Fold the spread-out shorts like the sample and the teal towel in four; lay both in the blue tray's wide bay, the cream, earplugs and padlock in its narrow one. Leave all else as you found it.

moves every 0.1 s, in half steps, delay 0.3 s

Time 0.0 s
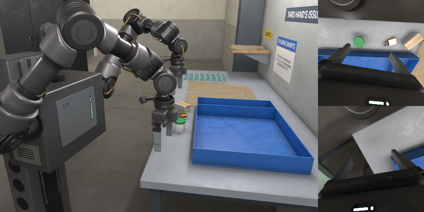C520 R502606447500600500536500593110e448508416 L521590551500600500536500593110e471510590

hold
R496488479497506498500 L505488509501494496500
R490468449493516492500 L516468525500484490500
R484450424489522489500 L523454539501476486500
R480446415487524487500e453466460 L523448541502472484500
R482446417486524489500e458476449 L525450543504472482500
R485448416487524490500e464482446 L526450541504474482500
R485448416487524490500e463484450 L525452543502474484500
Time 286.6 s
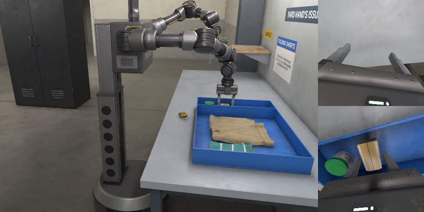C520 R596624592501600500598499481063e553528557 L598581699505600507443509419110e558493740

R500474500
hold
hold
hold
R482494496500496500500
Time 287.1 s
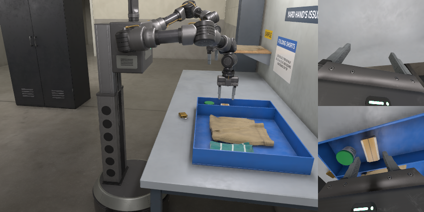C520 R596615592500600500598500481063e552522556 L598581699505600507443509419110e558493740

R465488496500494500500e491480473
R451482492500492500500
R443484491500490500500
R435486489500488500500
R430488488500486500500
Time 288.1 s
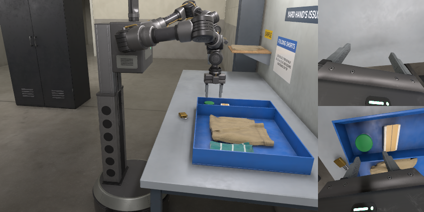C520 R573610588500600500600500496063e546516539 L598581699505600507443509419110e558493740

R415502481500484503500
R418504481500484503500e482494471
R420506482500486500500
R421514484500488500500
R426524487499488502500
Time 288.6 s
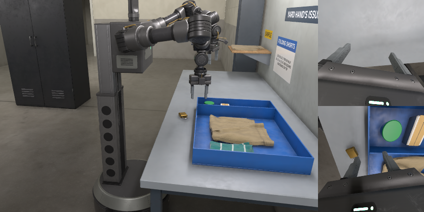C520 R552611583500600500600500510063e541515530 L598581699505600507443509419110e558493740

R443534491
R462540496500494500500
R480544497
R488546499
R496530499
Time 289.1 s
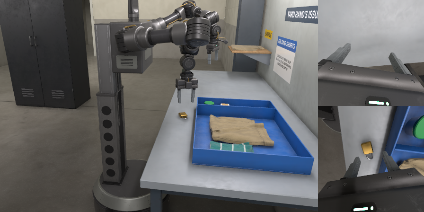C520 R535618581501600500598499519063e540521527 L598581699505600507443509419110e558493740

hold
R500502500
hold
R500500500
R500508500
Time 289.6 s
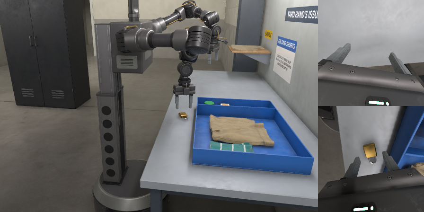C520 R535623580501600500598499519063e541527527 L598581699505600507443509419110e558493740

R499522502
R497534500
R497538500
R497536500
R499528502e503518505
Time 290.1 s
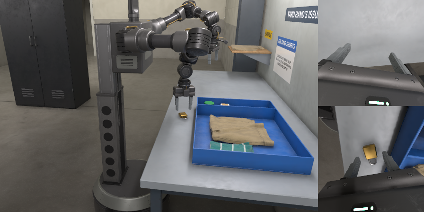C520 R534628580500600500598500519063e541531527 L598581699505600507443509419110e558493740

R500520500
R500518500
R500514500
hold
hold
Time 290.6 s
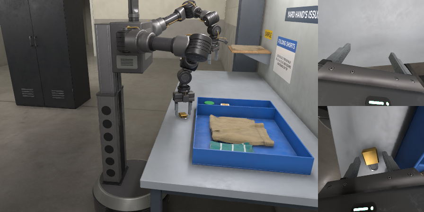C520 R534634581500600500598500519063e542536528 L598581699505600507443509419110e558493740

hold
R499500502500500500492
hold
hold
R500500500500500500492
hold
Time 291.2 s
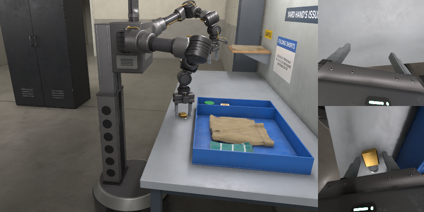C520 R534635581500600500598500519057e542537528 L598581699505600507443509419110e558493740

R500498500500500500492
hold
R500500500500500500492
hold
hold
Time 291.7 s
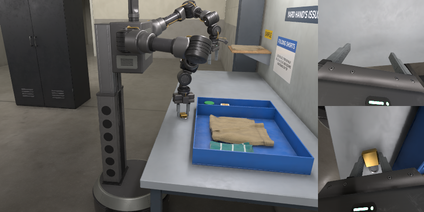C520 R534635581500600500598500519040e542537528 L598581699505600507443509419110e558493740

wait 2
R498484499
R498466499
R500454500
R502448501
R502444501
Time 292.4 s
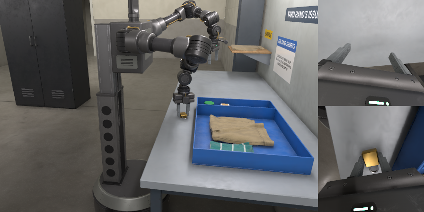C520 R534634580500600500598500519039e542535528 L598581699505600507443509419110e558493740

R507442501500502500500
R518440504500506500500
R531442506499508502500
R541454509500508500500
R548470510500510500500
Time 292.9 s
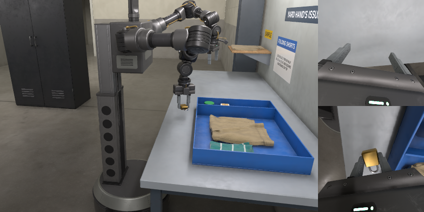C520 R535620581501600500598499518039e541523527 L598581699505600507443509419110e558493740

R557482512500510500500e504480514
R567486512500510500500e508482519
R577486512500508500500
R583488515500508500500
R587490515501510498500
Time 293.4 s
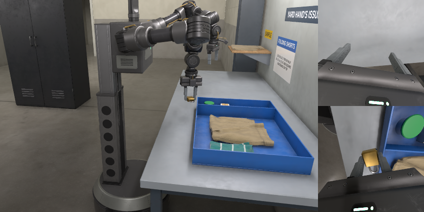C520 R549611583500600500600500509039e541515530 L598581699505600508443509419110e558493740

R587492515500510497500
R587494513500510497500
R585496511500510500500
R584498510500510500500
R584498510500510500500
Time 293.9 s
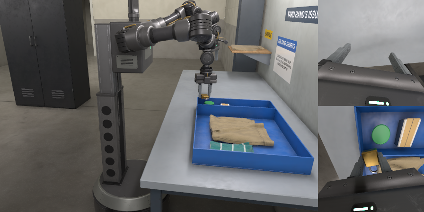C520 R568609587500600500600500502039e545515538 L598581699505600508443509419110e558493740

R585500509500510497500
R583500507500510497500
R581502508498510499500
R576502507500510500500
R572504506500510500500
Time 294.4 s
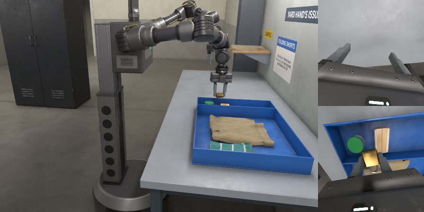C520 R589609589500600500600500493039e550517550 L598581699505600508443509419110e558493740

R566504504500508497500
R557504502498506499500
R548506500498506499500
R542514502
R534524502500504497500
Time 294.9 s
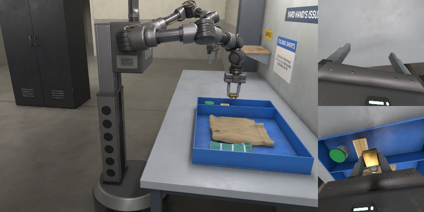C520 R609611591500600500599501484039e554522568 L598581699505600508443509419110e558493740

R527532501500504500500
R521534499
R512522501
hold
hold
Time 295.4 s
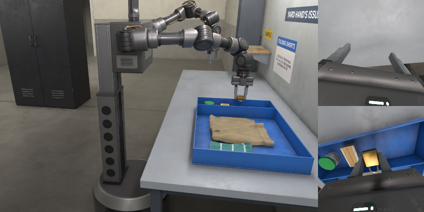C520 R617616591499600500598501481039e554534585 L598581699505600508443509419110e558493740

hold
hold
hold
hold
R498498499
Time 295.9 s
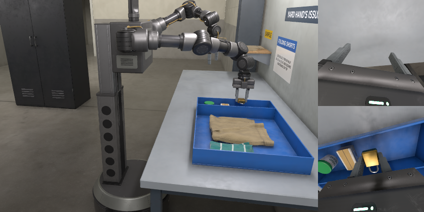C520 R618618591500600500598500481039e554535586 L598581699505600507443509419110e558493740

hold
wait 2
R496520499
R493540499
R490552500
R492550501
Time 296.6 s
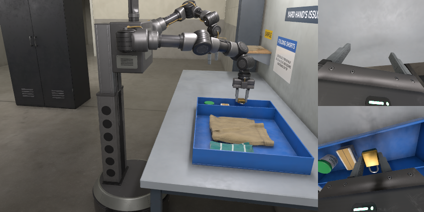C520 R617619591500600500598500481039e554536585 L598581699505600507443509419110e558493740

R494546501
R497542500
R500528500
R500516500
R500506500
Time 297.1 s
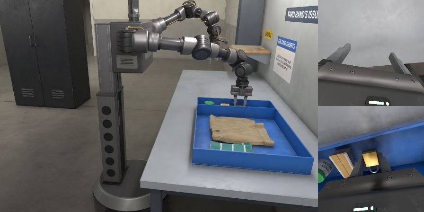C520 R616632591499600500598501481039e554544586 L598581699505600507443509419110e558493740

R498504499
R498502499
hold
hold
R498504499500500500513
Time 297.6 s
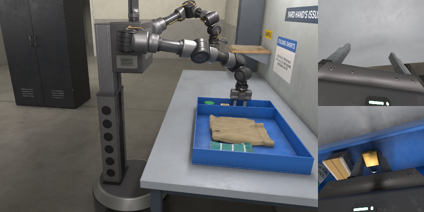C520 R616634591500600500598500481039e553546586 L598581699505600507443509419110e558493740

hold
hold
R500502500
R500484500
R499460502
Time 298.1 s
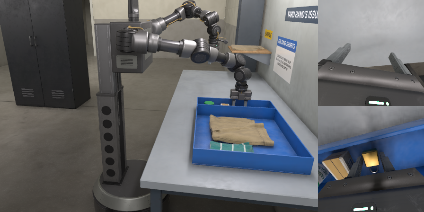C520 R616635591500600500598500481052e553546586 L598581699505600507443509419110e558493740

R500440500
R500434500
R498432499
R500434500
R491436498503500500540
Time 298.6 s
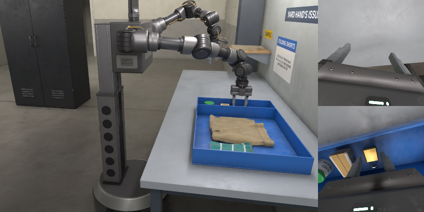C520 R616625591500600500598500481052e555538582 L598581699505600507443509419110e558493740

R477436494507500501540
R466434488511500499540
R462434487511500499540
R463434489512500497540e481456408
R463434491511500499528e476460417
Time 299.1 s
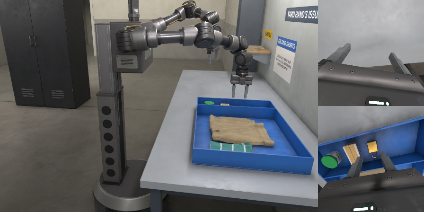C520 R612609590501600504598500481068e554522569 L598581699505600507443509419110e558493740

R465436490511500499500e471454424
R463436489511500499500e469450432
R460438489513500500500e468456437
R460436489513500500500
R463436489511500499500
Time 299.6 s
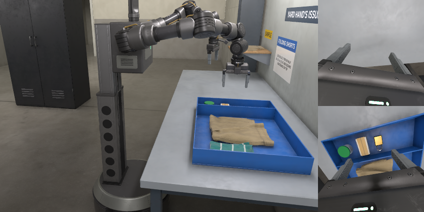C520 R603592587504599513598499481110e548510548 L598581699505600507443509419110e558493740

R465436490511500499500
R472450493510500500500
R485474496
hold
R500502500500500500500
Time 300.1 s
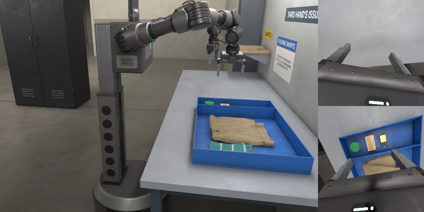C520 R594577585505597523598500481110e540502534 L598581699505600507443509419110e558493740

hold
R500500500
hold
hold
hold
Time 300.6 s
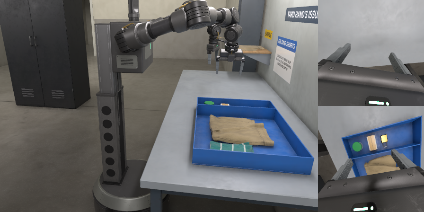C520 R594576584505597524598500481110e539502533 L598581699505600507443509419110e558493740

hold
hold
hold
hold
hold
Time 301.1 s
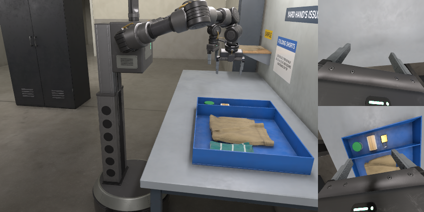C520 R594576584505597524598500481110e539502533 L598581699505600507443509419110e558493740

hold
hold
hold
hold
hold
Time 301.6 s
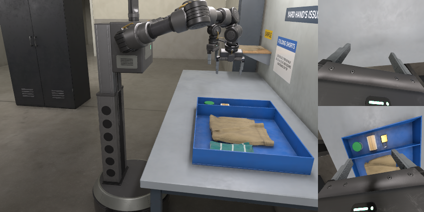C520 R594576584505597524598500481110e539502533 L598581699505600507443509419110e558493740

done
